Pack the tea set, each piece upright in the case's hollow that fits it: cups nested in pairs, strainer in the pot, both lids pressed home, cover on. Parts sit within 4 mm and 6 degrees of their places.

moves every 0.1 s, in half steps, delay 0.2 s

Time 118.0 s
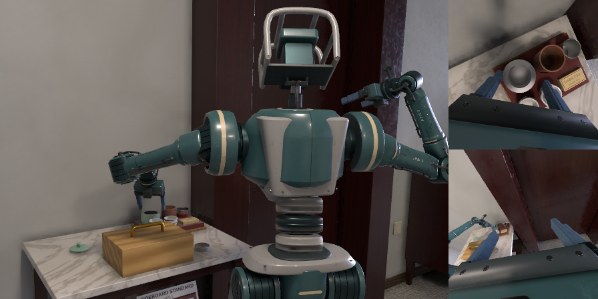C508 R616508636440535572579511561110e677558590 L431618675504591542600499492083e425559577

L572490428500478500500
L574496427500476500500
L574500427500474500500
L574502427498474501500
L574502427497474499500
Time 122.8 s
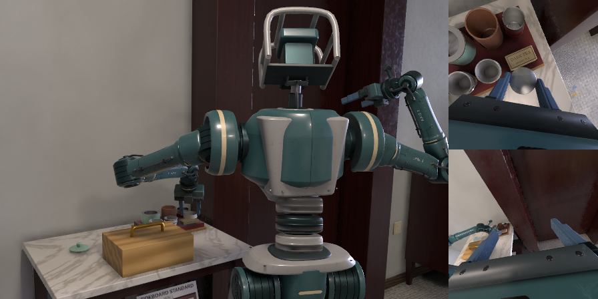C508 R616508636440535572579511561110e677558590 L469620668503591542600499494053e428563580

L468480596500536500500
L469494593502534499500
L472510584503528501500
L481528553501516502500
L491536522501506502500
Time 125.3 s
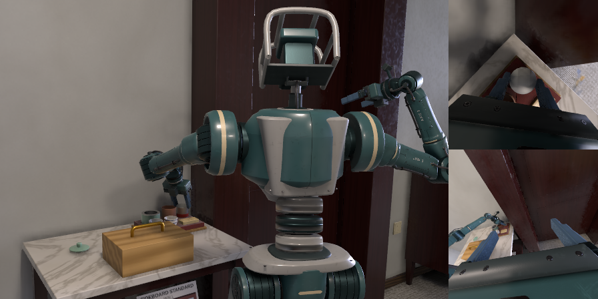C508 R616508636440535572579511561110e677558590 L459622698519590539591499458053e445562602

hold
L499502498499500503500
L499504498
L499506498
L498508501
L498508501
L500508500
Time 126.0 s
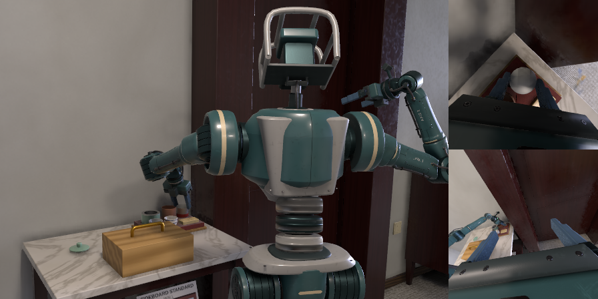C508 R616508636440535572579511561110e677558590 L459623698518591538591500457053e445562602

L500508500
L500508500
L499510498
hold
L499510498
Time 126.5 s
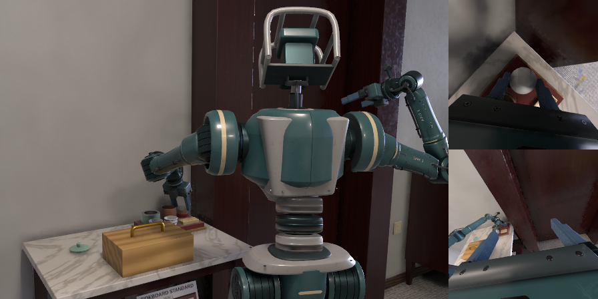C508 R616508636440535572579511561110e677558590 L459624698518590538590500457053e445563603

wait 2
L500510500
hold
L501510497
hold
L501510496
L499512496
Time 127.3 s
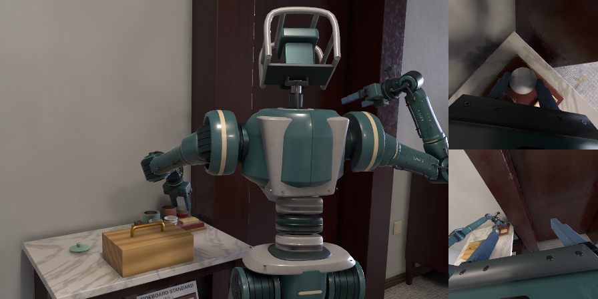C508 R616508636440535572579511561110e677558590 L459624698518590539591500457053e445563602

hold
L497510499
hold
L496512501
hold
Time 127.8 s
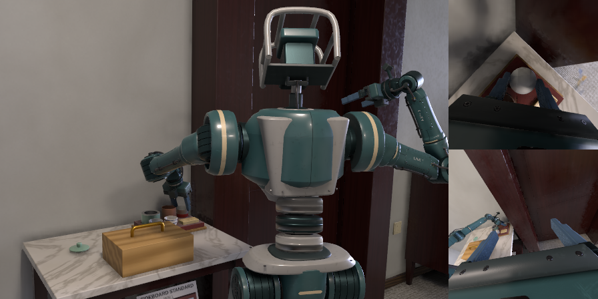C508 R616508636440535572579511561110e677558590 L459624698518590539590500457053e445563602

L499510503
L497510499
hold
hold
hold
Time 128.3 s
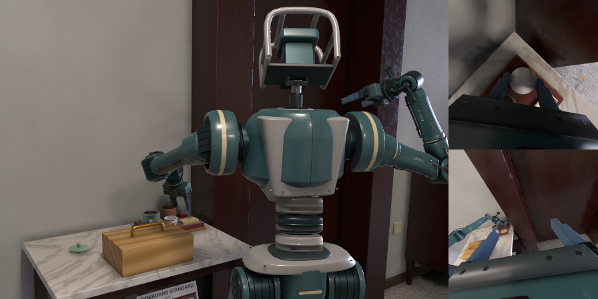C508 R616508636440535572579511561110e677558590 L459624698518590538590500457053e446563603

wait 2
L500510500
L502510499
hold
L503510497
L505510496
L505512496
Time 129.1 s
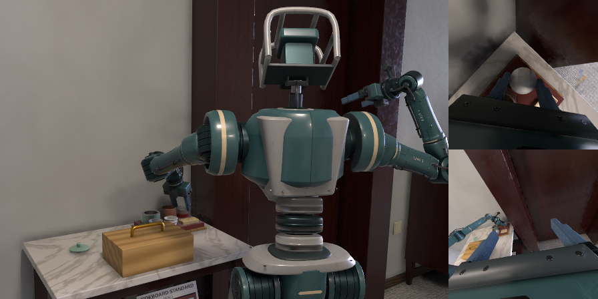C508 R616508636440535572579511561110e677558590 L459624698518590539590500457053e446563603

L504512494
L502510493
hold
L500512494
hold
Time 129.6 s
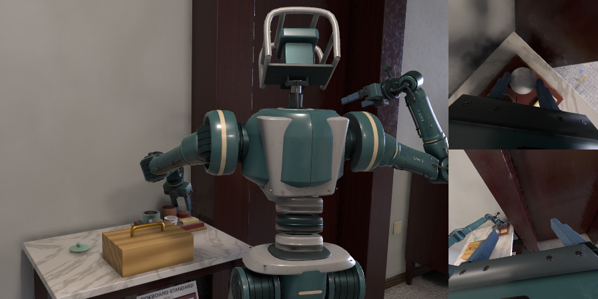C508 R616508636440535572579511561110e677558590 L460624697518590539591500458053e445563602

L497512497
hold
hold
L497512499
L500502500500500500500
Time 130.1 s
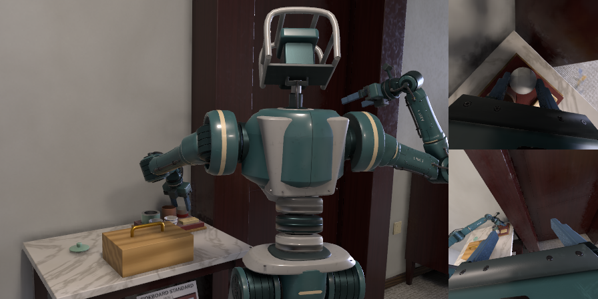C508 R616508636440535572579511561110e677558590 L459624697518590539591500457053e445563602

hold
hold
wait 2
L500502500500500500514
L500500500500500500510
hold
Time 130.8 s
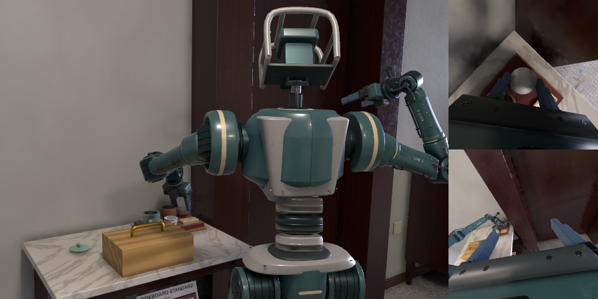C508 R616508636440535572579511561110e677558590 L459624697518590539591500458053e445563602

hold
hold
hold
L496478499
L490458495500496500500
L471450483500484500500
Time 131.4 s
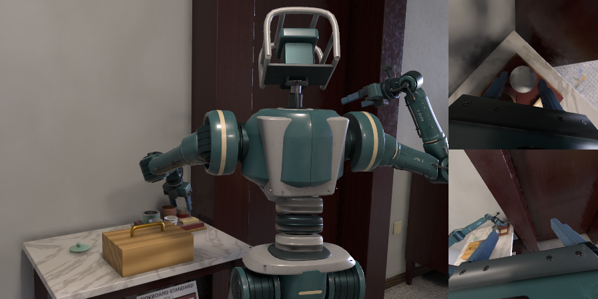C508 R616508636440535572579511561110e677558590 L459624697518590539591500457063e445563602

L451458468500472500500
L437472460500466500500
L437486459500464500500
L437494460500464500500
L437498460500464500500
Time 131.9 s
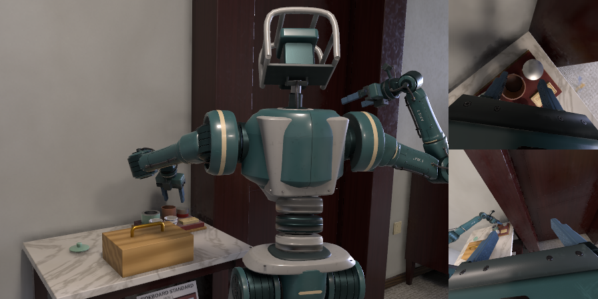C508 R616508636440535572579511561110e677558590 L450614691511590542597500474063e435559594

L434502457499464498500
L434506457499466498500
L440512462498472501500
L453518468498478501500
L473512482500488500500
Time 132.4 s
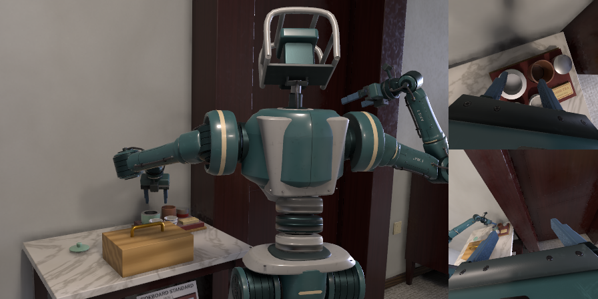C508 R616508636440535572579511561110e677558590 L434613681499590543600499505063e427557582

L489506493
hold
hold
B500500501
B499503510
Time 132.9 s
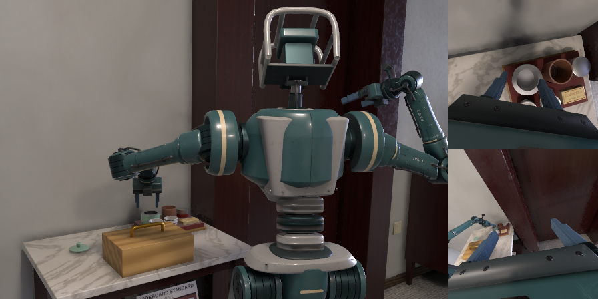C508 R616508636440535572579511561110e677558590 L426616675493590542598499518063e425557578

B497508525
B495514543
B494518556
B494520563
B493520564
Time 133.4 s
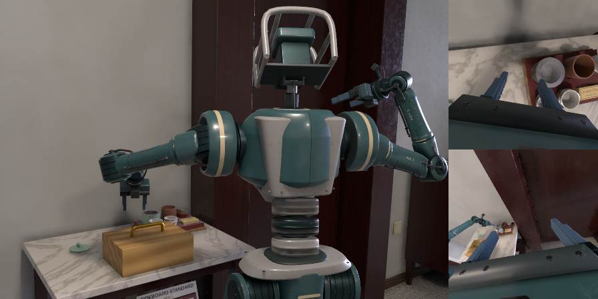C508 R604508640433535566573511568110e671558597 L411616661489590541596500527063e420557567

B493518558
B495515547
B497510532
B499504515
hold
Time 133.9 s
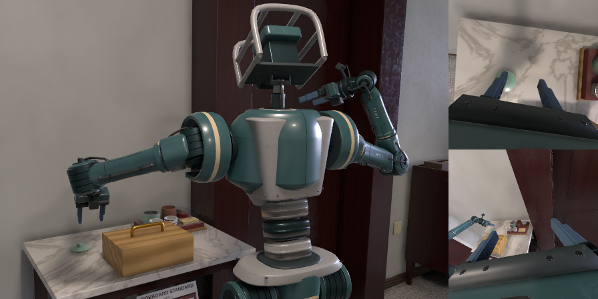C508 R576508643422535552558510581110e648558616 L383616626481590539589499545063e410557532

hold
hold
hold
L494514494503500501473
L487526488503500503500
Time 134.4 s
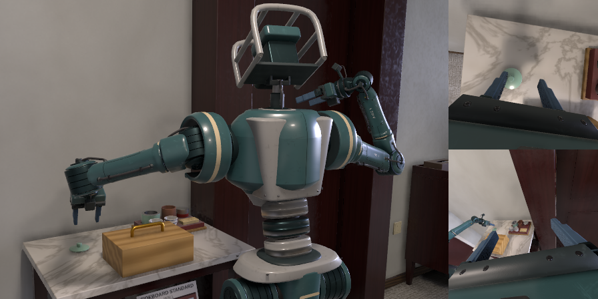C508 R573508643421535550556511582110e645558618 L380616622480590538588500547063e410557529

L481538481506498504500
L480544479508498504500
L484540484
L490530491503500501500
L496516495503500501500
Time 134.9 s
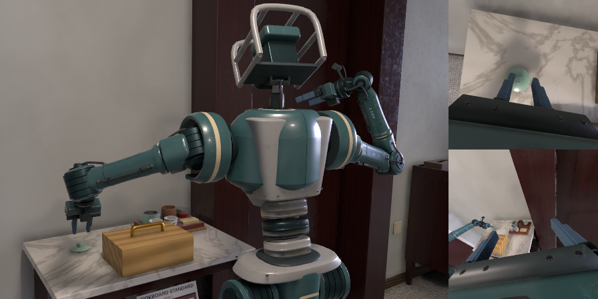C508 R573508643420535550556511582110e645558618 L376625617477588542588500548036e410559525

hold
hold
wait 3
L501500502
hold
L501500502
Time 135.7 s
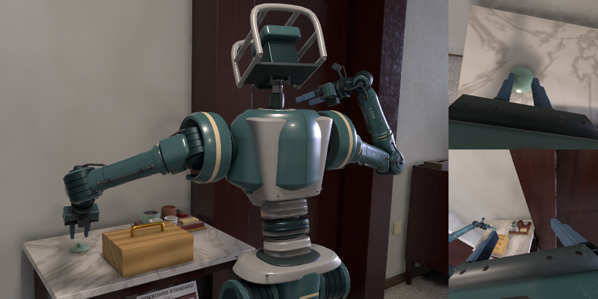C508 R573508643420535550556511582110e645558618 L375627617477587543588500548036e410560524

hold
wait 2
L498518501
L496534501
L498536501
L498524501
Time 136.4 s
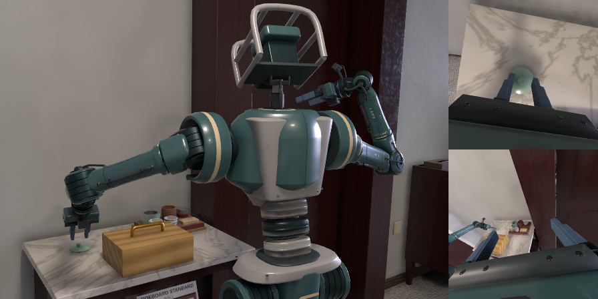C508 R573508643420535550556511582110e645558618 L375630617477587543588500548036e411561525

L500512500
L499504498
hold
L500500500498500501472
L500502500
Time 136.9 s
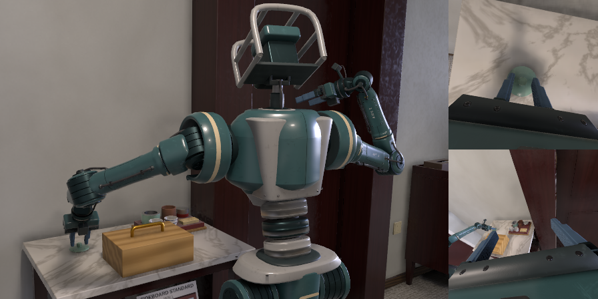C508 R573508643421535550556511582110e645558618 L375634617477587543588500548036e412563526

hold
hold
hold
hold
hold
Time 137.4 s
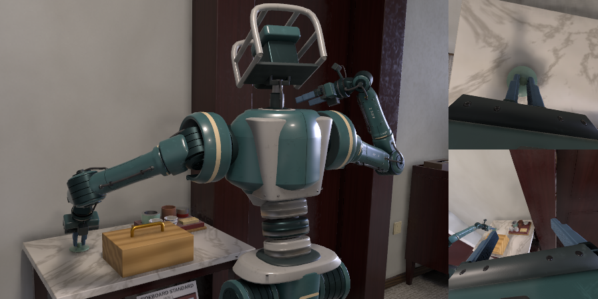C508 R573508643421535550556511582110e645558618 L375635617477588542588500548016e412563527

hold
L507484508
L517466519
L534458541502504499500
L552462558502508499500
L564468569500508500500
L566470574500508500500
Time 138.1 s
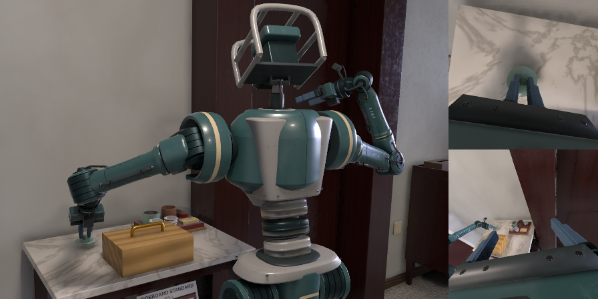C508 R573508643420535550556511582110e645558618 L378629621477588543588500547016e411562528

L567472576500510500500
L566474574500510500500
L568476574500512500500
L569478575500512500500
L569476575501510502500
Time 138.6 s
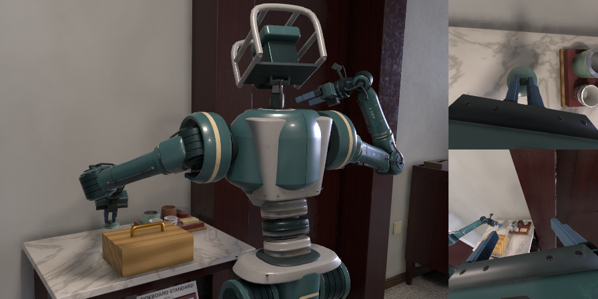C508 R573508643421535550556511582110e645558618 L398621643482588545592500538016e415563543

L568476574501510502500
L568478574500510500500
L567480576500510500500
L566484572500508500500
L560492564502506499500
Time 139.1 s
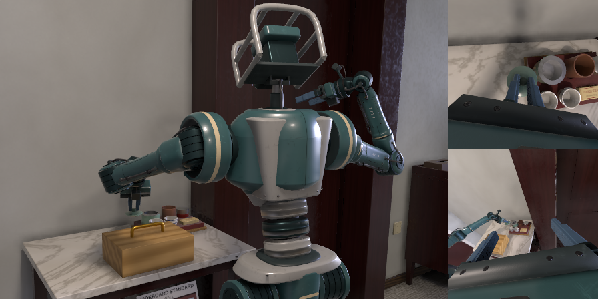C508 R573508643421535550556511582110e645558618 L415615661485588546595500530016e423562561

L544504546502504499500
L524514527
L511510513501502502500
L503504503
L500500500500500500500
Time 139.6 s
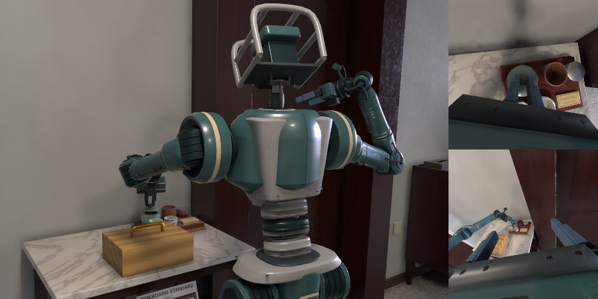C508 R573508643421535550556511582110e645558618 L428615676488588547597500525016e434561575

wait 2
L500500500
L500502500
L501506502
L501508502
L502508499
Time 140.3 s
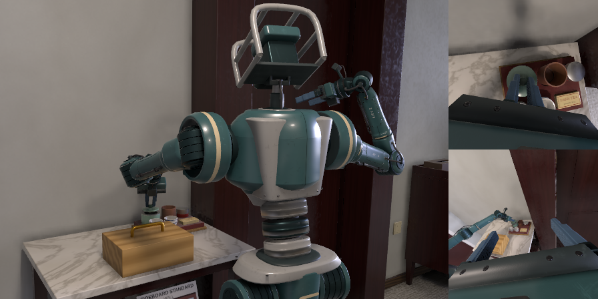C508 R573508643420535550556511582110e645558618 L428615676488587547597500524016e435561576

L500508500
L500508500
L500508500
L500508500
L500508500
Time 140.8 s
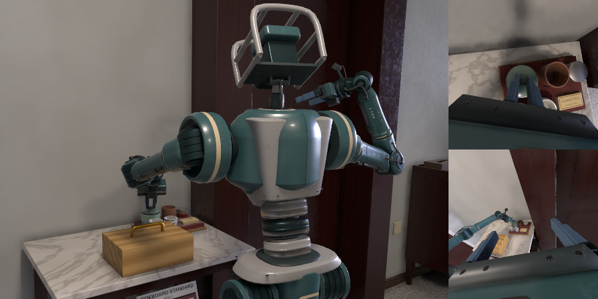C508 R573508643420535550556511582110e645558618 L428618677488587547597500524016e436562576

L500508500
L500508500
L500510500
L500512500
L500502500
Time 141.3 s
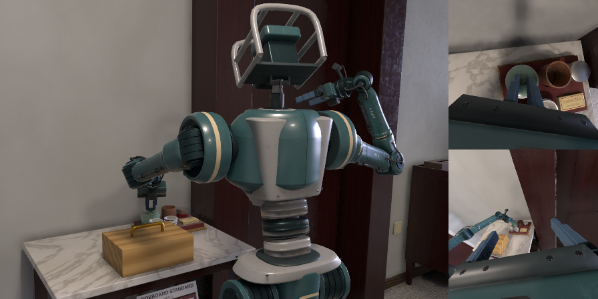C508 R573508643420535550556511582110e645558618 L428619677488587547597500524016e436563576

hold
hold
hold
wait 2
L502502499500500500516
hold
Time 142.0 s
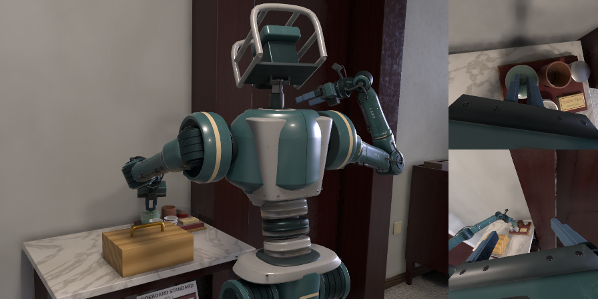C508 R573508643420535550556511582110e645558618 L428619677488587547597500524016e436563576

L500500500
hold
hold
hold
hold
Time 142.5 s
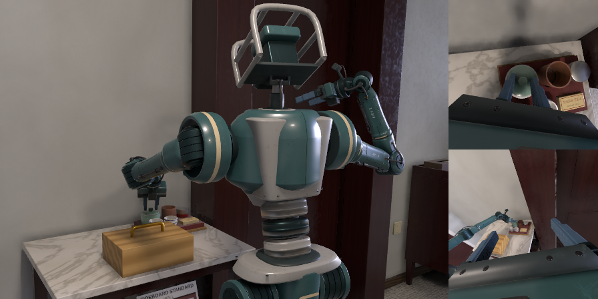C508 R573508643420535550556511582110e645558618 L428619677488587547597500524032e436563576

hold
hold
L499500498
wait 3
L502486482496506501500
L505474460494512502504
L509470435494522506500
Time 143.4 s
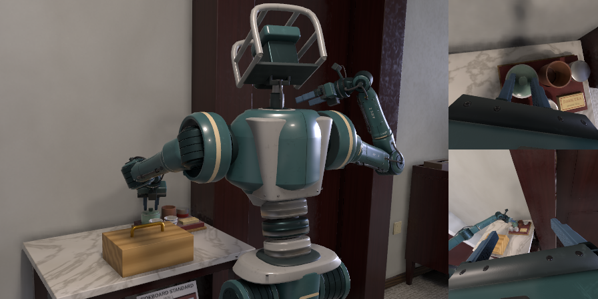C508 R573508643421535550556511582110e645558618 L429619676488587547597500524032e436563576

L513476415491532510497
L513480411489536510500
L514482412489536510500
L513484415489536512500
L511484418489538512500
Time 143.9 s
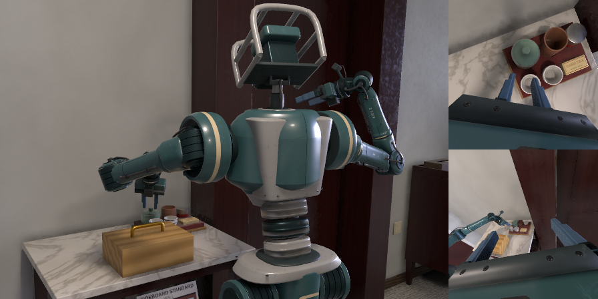C508 R573508643420535550556511582110e645558618 L431612657492590543600509499033e422561561

L512484419491538512500
L513484421492536513500
L511486422493536515500
L511484422495536515500
L511484422496536514500
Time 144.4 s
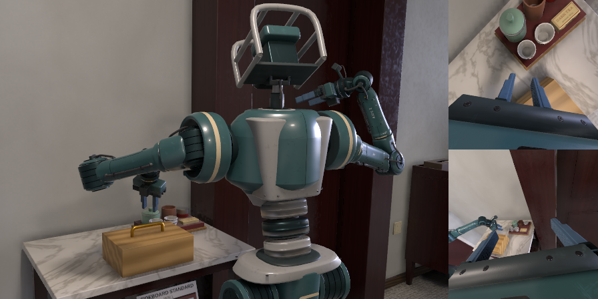C508 R573508643420535550556511582110e645558618 L434608637494592539593519469033e413557545

L510484420496536514500
L510484418499538515500
L511486416499538515500
L513488411501536515500
L514492412500532513500
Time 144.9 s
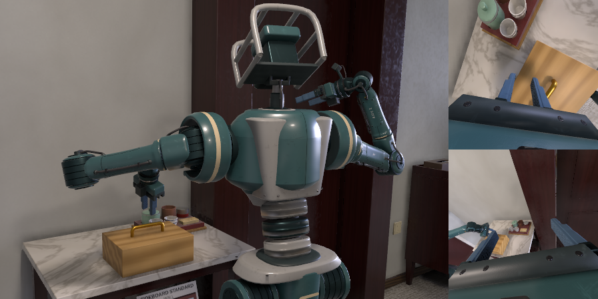C508 R573508643420535550556511582110e645558618 L437603614493592539571532437033e408552527

L510502431501524510500
L508512455500514506500
L503512480501506502500
L500506494
hold
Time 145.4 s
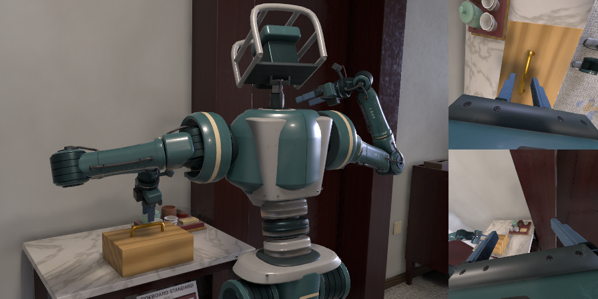C508 R573508643420535550556511582110e645558618 L440603596493591541553539424033e408546508

hold
L498514505498498507500
L498526511496494512500
L496534514494494513500
L493536515496496512500
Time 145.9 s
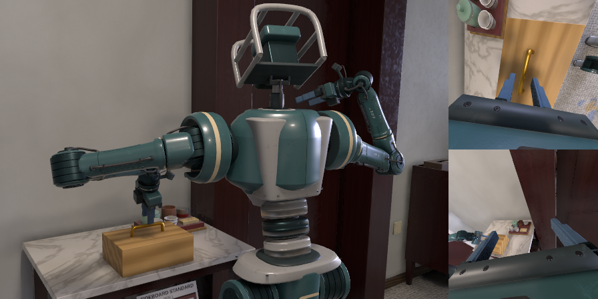C508 R573508643421535550556511582110e645558618 L440606596490591541551540424033e408547508

L494530513
L496522508
L498510505
Le499496503
L500500500
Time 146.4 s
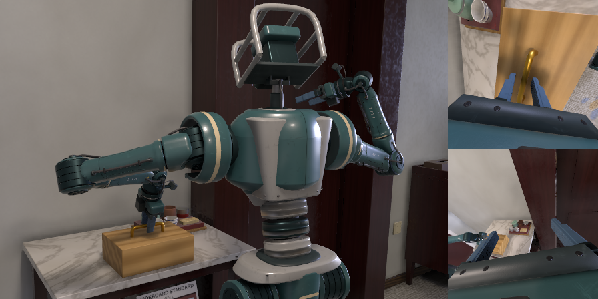C508 R573508643421535550556511582110e645558618 L438613599483591538551541424033e408552515

L500500500500500500467
L500500500
hold
hold
L500500500
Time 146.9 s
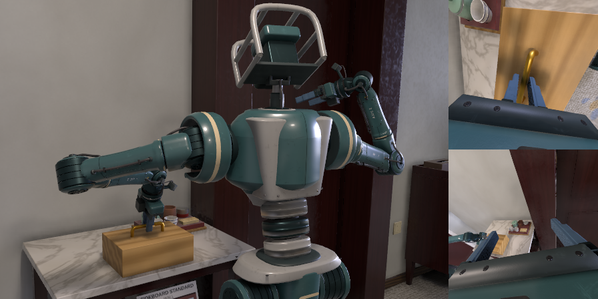C508 R573508643421535550556511582110e645558618 L438613599483591538551541424016e408552516

hold
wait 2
L500476500
L500448500
L500420506
L501404510
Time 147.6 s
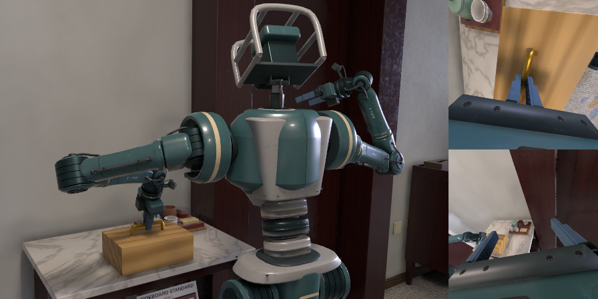C508 R573508643421535550556511582110e645558618 L438610599483591538551541424012e408551515

L502402525
L504414543503498501500
L507448569e499490575
L510480590
L511494598
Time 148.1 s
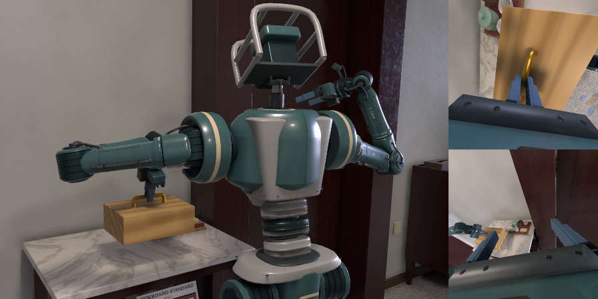C508 R573508643421535550556511582110e645558618 L439588606483591538552541425011e407546521

L511496598
L511496598
L512498600
L512498600500498500500
L511496598
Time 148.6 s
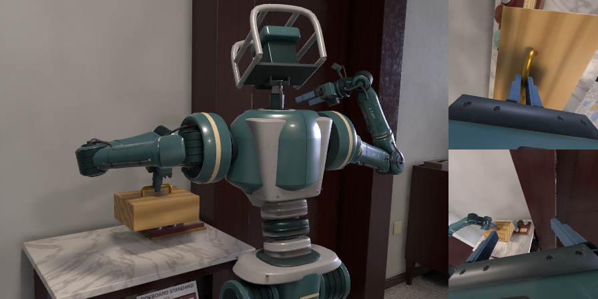C508 R573508643421535550556511582110e645558618 L441587629483591538552541425011e411547546

L511494598
L512496600
L512496600
L511496598
L510502594
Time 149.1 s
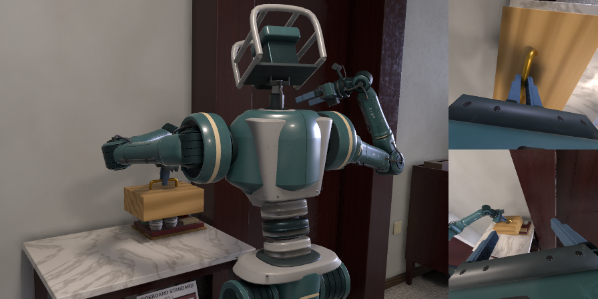C508 R573508643421535550556511582110e645558618 L445588659483592536553540425011e423547568

L509508586
L505522556503500501500
L502532523
L499524503
L499508498
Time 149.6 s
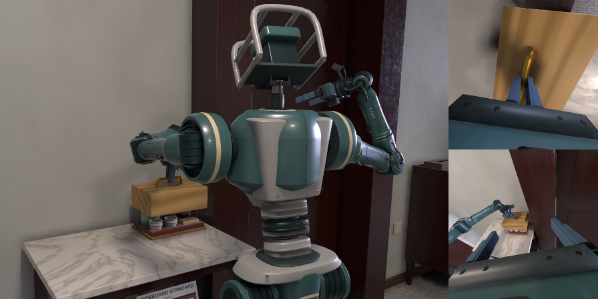C508 R573508643421535550556511582110e645558618 L447590679483591537552540425011e440545585

hold
hold
hold
L501498496503498501500
L501502496
L501506496500498500500
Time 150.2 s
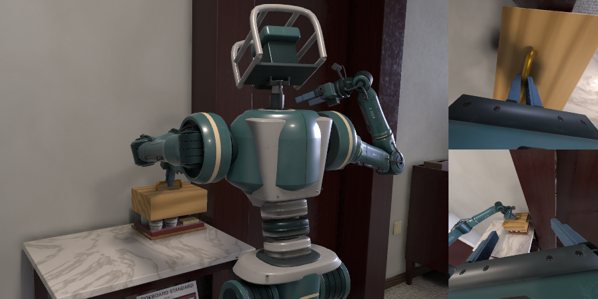C508 R573508643421535550556511582110e645558618 L447594679483591537552541425011e441547585

L501508497
L502508499
L502508499
L502508499
L500508500
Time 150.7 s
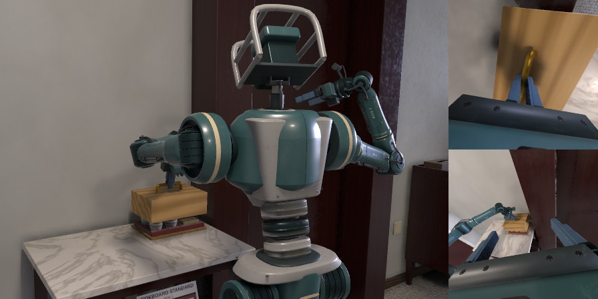C508 R573508643421535550556511582110e645558618 L447596679482591538554541426011e440548585

L500506500
L499506498
L501508497
L500508500
L500508500
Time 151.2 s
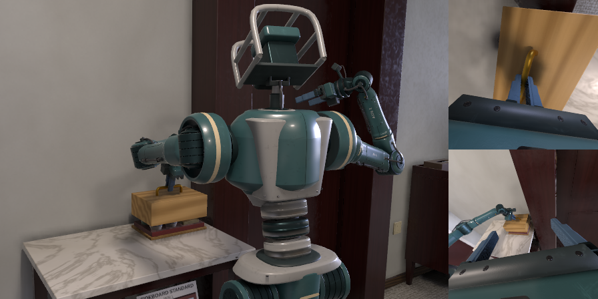C508 R573508643421535550556511582110e645558618 L447599679482591537553541426011e441549585

L502508499
L501508497
L502508499
L500508500
L500508500
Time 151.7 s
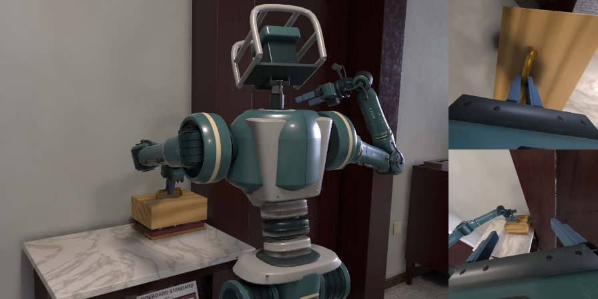C508 R573508643421535550556511582110e645558618 L447602679482591538553541426011e441551585

L500506500
L502506499
L501508497
L499508498
L499508498
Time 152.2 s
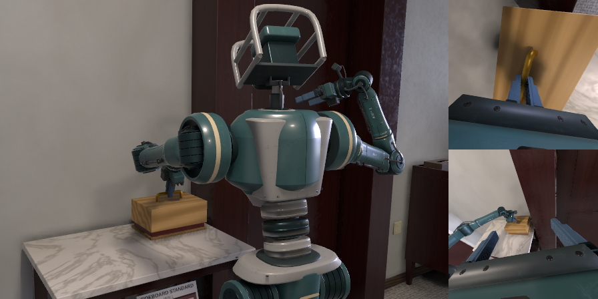C508 R573508643421535550556511582110e645558618 L447605679482591538553541426011e442552585

L500508500
L500508500
L500506500
L502506499
L502506499
